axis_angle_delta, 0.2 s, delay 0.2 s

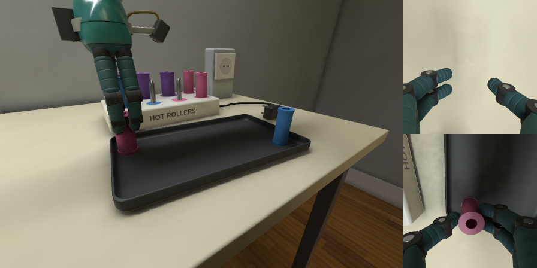R 444 -86 859, -1 -1 -100, -100 0 1, 22, tips 0 -20 145, 12 18 147, -12 20 147. L 454 269 950, 0 -2 -100, 100 0 0, 46, tips 0 32 146, 12 -31 147, -12 -31 147. Base. Head -33 24. Camera 173 -50 943, 77 -50 -41, -55 -84 0

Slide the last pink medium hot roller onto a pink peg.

right position: 0.0 0.0 2.5; rotation: 0.87 -0.48 0.04 0.5; gripper: 0.8; thumb: 0.0 0.6 -0.2; index: 0.0 -0.6 -0.2; middle: 0.0 -0.4 -0.1
left gripper: 4.6; thumb: 0.0 0.0 0.0; index: 0.0 0.0 0.0; middle: 0.0 0.0 0.0
base: 0.0 0.0 0.0
